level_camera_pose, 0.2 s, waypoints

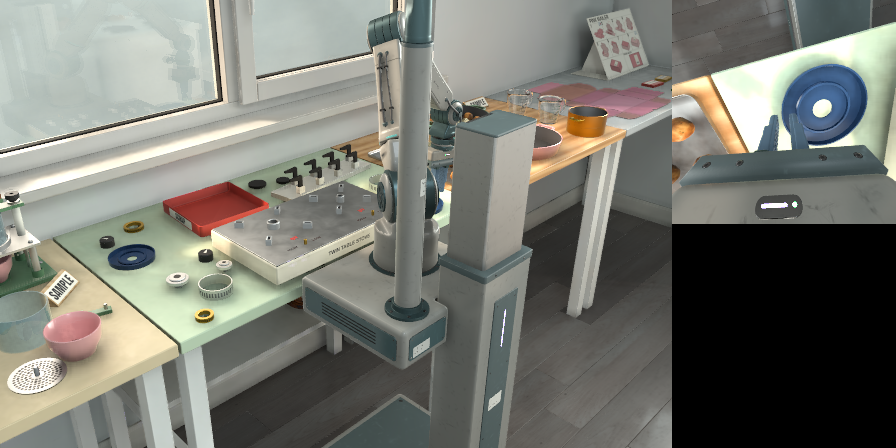R 279 756 1756, -6 100 -5, -83 -8 -55, 15. Base. Camera 795, -1 44 90, 100 1 0
R570689689494600495417492445015 B500500500

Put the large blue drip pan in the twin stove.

R570692689494600495417492445015
